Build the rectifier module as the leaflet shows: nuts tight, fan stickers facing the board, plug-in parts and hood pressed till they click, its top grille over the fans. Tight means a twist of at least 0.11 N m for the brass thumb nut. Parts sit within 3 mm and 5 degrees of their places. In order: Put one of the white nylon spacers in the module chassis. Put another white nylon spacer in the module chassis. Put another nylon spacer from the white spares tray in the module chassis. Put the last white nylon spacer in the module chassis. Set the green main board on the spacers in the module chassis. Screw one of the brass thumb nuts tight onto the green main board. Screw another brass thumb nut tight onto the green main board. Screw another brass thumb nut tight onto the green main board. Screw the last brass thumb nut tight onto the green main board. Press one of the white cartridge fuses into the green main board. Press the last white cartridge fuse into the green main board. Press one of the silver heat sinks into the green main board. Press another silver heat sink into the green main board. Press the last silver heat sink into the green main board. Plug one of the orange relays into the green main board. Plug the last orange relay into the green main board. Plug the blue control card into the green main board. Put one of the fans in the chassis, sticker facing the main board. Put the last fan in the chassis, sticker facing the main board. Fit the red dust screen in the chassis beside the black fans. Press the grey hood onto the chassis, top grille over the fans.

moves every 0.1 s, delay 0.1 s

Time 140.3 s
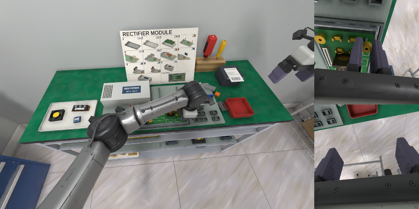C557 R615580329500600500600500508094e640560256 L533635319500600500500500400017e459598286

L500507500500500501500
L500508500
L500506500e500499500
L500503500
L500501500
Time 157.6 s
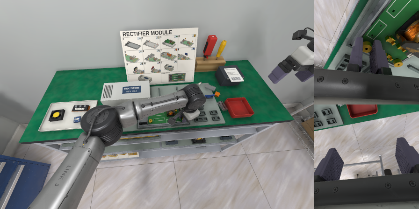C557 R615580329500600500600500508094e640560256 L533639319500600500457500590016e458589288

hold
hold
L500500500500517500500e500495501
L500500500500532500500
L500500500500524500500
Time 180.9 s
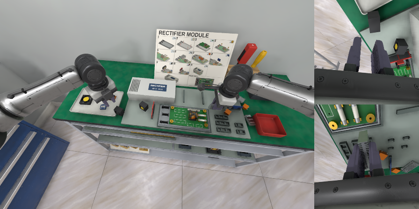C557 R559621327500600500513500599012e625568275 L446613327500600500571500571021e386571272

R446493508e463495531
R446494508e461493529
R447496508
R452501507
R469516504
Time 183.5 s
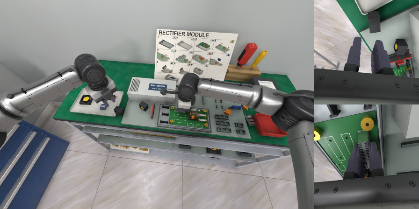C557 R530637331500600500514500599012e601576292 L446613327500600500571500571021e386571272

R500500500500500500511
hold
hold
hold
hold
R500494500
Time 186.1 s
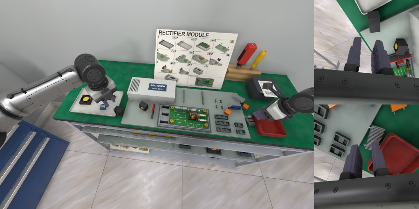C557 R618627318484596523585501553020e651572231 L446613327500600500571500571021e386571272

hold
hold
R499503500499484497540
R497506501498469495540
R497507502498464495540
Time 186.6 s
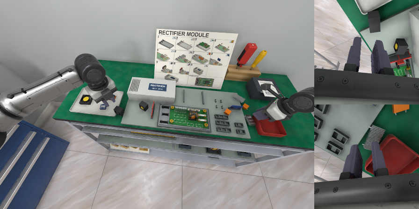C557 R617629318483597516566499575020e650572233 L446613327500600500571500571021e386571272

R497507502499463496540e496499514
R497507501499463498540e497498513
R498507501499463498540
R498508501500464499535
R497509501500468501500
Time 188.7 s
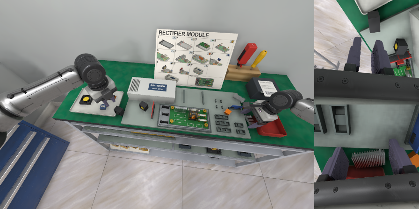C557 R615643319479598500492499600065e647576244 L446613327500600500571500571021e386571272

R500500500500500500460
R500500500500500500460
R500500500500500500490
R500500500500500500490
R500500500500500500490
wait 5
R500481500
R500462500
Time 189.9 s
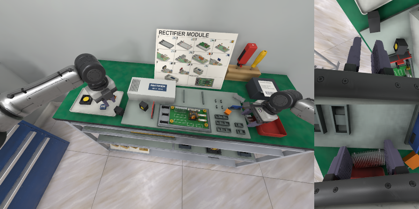C557 R615642319479598499492499600057e647575243 L446613327500600500571500571021e386571272

R500454501
R496458502e501489501
R480472510499502498500e495491514
R461487520499504496500e486496531
R449500526499505495500e480499541
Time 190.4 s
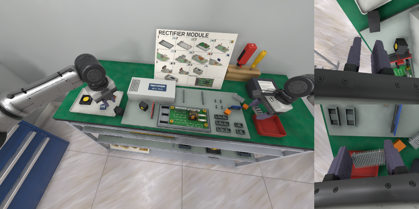C557 R609623322481598499494500600057e645571248 L446613327500600500571500571021e386571272

R446506528499506496500e475499545
R446509528499506496500
R446509527500506495500
R446509527500506495500
R445509527500506496500
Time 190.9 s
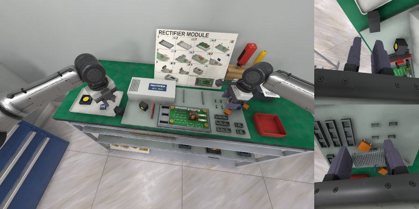C557 R580626337490600499505501600057e628572273 L446613327500600500571500571021e386571272

R445508527500506496500e455499540
R447509527501506495500
R451511526501505495500
R457517521500504496500
R474521512500503498500
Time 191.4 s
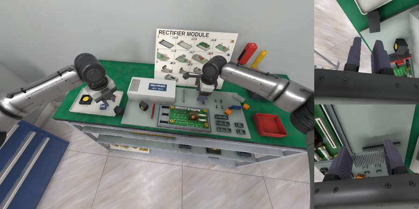C557 R549633353500600499516501599057e602573291 L446612327500600500571500571021e386571272

R492524504
R502521500
R502515499
R500507500
hold
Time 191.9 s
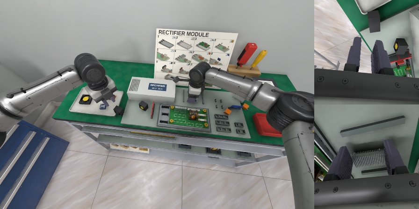C557 R547642354500600500518500598057e599578293 L446612327500600500571500571021e386571272

hold
hold
R501501500500500500514
R501501500500500500511
hold
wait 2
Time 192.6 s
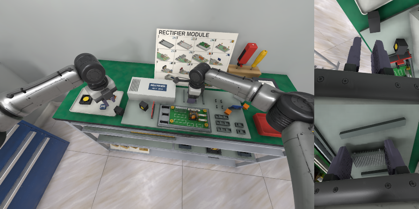C557 R547642354500600500518500598067e599579293 L446612327500600500571500571021e386571272

hold
R501490500500500501500
R506473499501500504500e513485495
R514471498502500509504
R522485496502500514500
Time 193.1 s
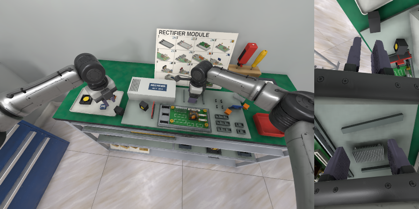C557 R550634353493600502518500598068e605575290 L446612327500600500571500571021e386571272

R520499495502499513500
R510501497
R501500500500500502500
hold
hold
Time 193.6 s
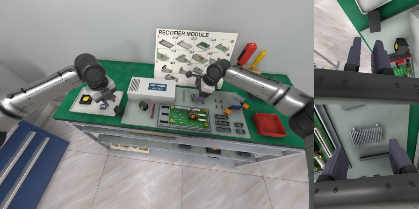C557 R555633352481598503517500599072e612577285 L446612327500600500571500571021e386571272

hold
hold
hold
hold
hold
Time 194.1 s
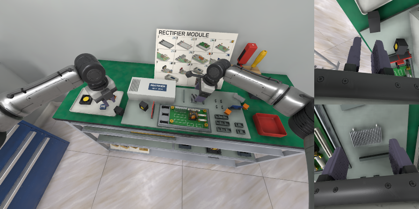C557 R555633352481598503517500599072e612577286 L446613327500600500571500571021e386571272

R499510500
R499518501
R499518500
R500514500
R501512500
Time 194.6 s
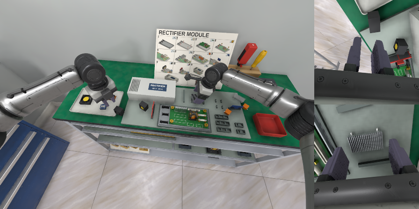C557 R555639352481598503517500599072e611580286 L446613327500600500571500571021e386571272

R500510500500501500500
R500506500
hold
hold
R500499500500500500460
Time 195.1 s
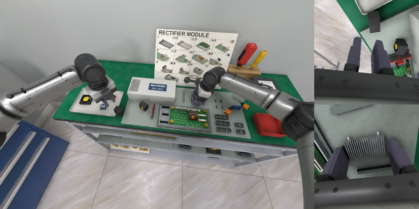C557 R555643352481598503518500598072e610582286 L446613327500600500571500571021e386571272

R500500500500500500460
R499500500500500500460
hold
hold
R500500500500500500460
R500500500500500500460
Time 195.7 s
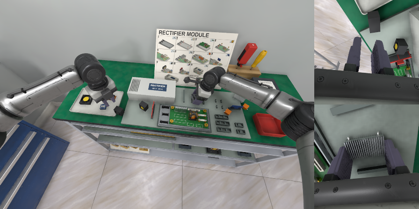C557 R555643352481598503518500598057e610582286 L446613327500600500571500571021e386571272

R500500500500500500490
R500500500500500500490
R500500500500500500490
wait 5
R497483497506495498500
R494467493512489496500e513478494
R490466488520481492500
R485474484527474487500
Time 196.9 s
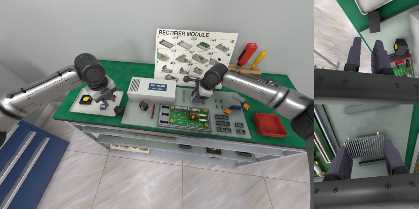C557 R552632350487597518501482598057e615574283 L446612327500600500571500571021e386571272

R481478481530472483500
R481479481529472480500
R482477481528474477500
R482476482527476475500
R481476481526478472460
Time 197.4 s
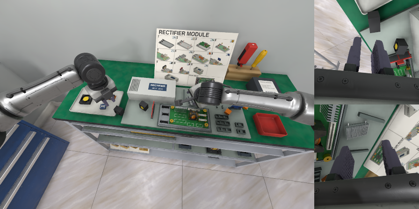C557 R542620339501577564441448562047e617567282 L446612327500600500571500571021e386571272

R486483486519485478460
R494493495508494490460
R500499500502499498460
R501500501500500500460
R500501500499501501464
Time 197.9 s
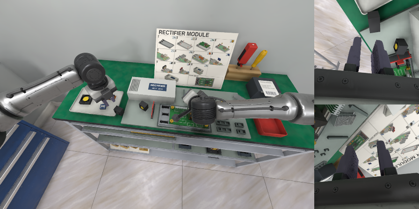C557 R539615335505564577424453544022e614565284 L446612327500600500571500571021e386571272

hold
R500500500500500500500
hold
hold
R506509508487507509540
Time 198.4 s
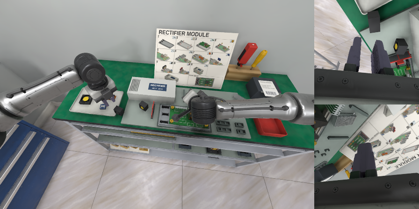C557 R539615335505564577424453544000e614565284 L446612327500600500571500571021e386571272

R512518516473514517540
R515519519468518519540
R515518518468519518540
R514518517468520515540
R514518516468521512540
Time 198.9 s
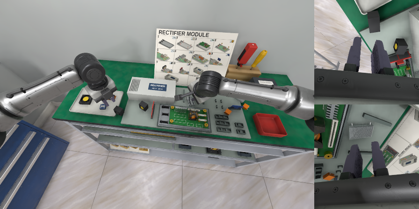C557 R546625345497595530460472587029e614569285 L446612327500600500571500571021e386571272

R511520513472518508534
R509522510478514505500
R505515505488508503500
hold
hold
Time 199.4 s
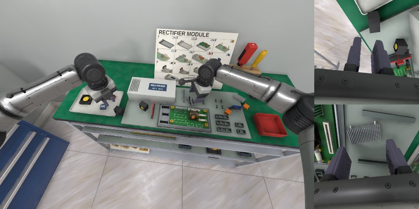C557 R550633349491600498481500598063e607575289 L446612327500600500571500571021e386571272

R500500500500500499500
hold
hold
R501511500500501500500
R501521499e499507500
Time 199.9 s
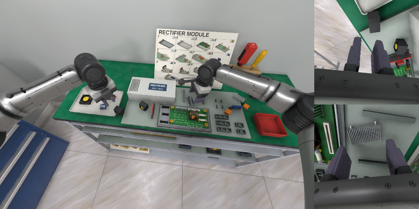C557 R550635349492600498482500598063e607576289 L446612327500600500571500571021e386571272

R500522499e498508500
R500516499e498506501
R500508500
hold
hold
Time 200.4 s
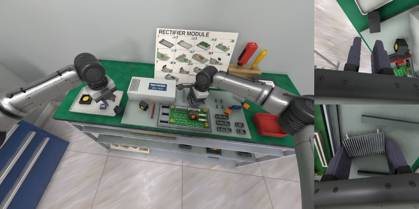C557 R550642349491600498482500598063e606578289 L446612327500600500571500571021e386571272

R500500500500500500460
R500501500500500500460
R500501500500500500460
hold
R500500500500500500460
R500500500500500500490
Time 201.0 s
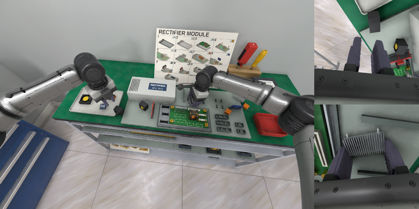C557 R550642349491600498482500598057e606578289 L446612327500600500571500571021e386571272

R500500500500500500490
R500500500500500500490
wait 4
R500481500
R500463500
R500457500502499499500
R497461497506496499500
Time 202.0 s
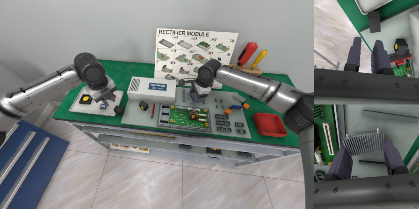C557 R550627349492600501481498598057e608572288 L446612327500600500571500571021e386571272

R492471492516488496500e513481492
R488481487526480492500e515482490
R485488483531476488500
R484490482532475484500
R484490482532476481500
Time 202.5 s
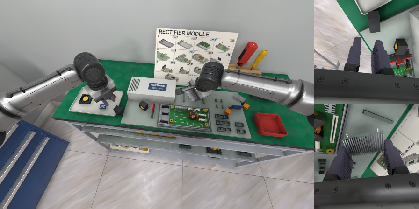C557 R543618341503587550440462571057e614564284 L446612327500600500571500571021e386571272

R484490482531478479500
R483489482531481476500
R483488482531484474500
R483487481530486471500
R484488480529489470500
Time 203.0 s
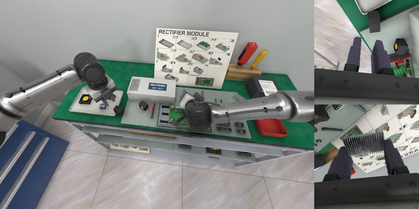C557 R535612331511546588408471527057e606562289 L446612327500600500571500571021e386571272

R484496481528492470500e454499522
R486506483525495473500e451509520
R491522490515498484500e473530512
R497536497e498550501
R501539500e507551495
